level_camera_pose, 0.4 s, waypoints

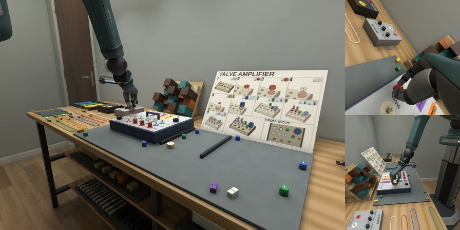R -199 173 862, 1 100 5, 28 -5 96, 3, tips 15 35 125, 15 61 125, 6 45 63. Base. Camera 266, 0 23 97, 100 1 0
R450543466501600505528495596003t500500500i500500500m500500500 B500500500

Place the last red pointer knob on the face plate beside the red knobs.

R452540442501600504533496594000t501508498i501492498
